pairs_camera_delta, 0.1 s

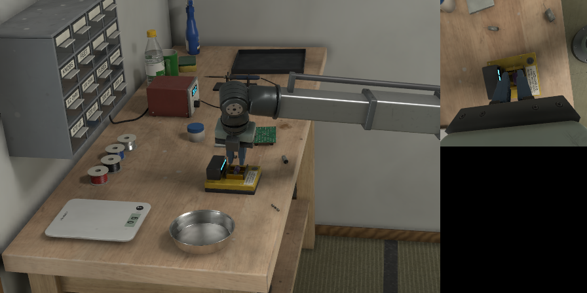R 43 29 1888, 5 65 76, 97 13 -18, 18. Camera 932, -6 -90 -44

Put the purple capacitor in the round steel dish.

position x=+0 y=+10 z=+5
